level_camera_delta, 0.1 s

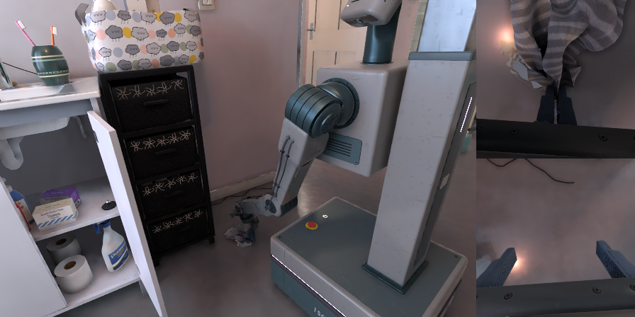R 314 605 1360, -15 97 21, 80 0 60, 110. L 19 947 1026, 18 98 -9, 60 -4 80, 3. Camera 967, -3 42 91, 100 6 0

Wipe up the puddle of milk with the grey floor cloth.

R500500500500500500500 L512504477492501494497
